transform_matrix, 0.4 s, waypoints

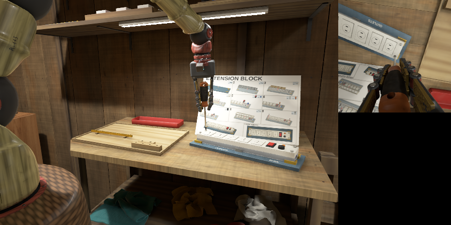R 737 -46 956, 11 -1 -99, -46 88 -6, 27. Base. Camera -48 -530 1130, 74 64 -21, 65 -76 -2
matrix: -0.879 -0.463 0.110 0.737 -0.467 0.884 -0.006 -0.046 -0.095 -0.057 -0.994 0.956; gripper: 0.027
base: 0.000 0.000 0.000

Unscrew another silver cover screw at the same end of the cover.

matrix: -0.169 -0.980 0.109 0.735 -0.986 0.169 -0.005 -0.043 -0.014 -0.108 -0.994 0.954; gripper: 0.000
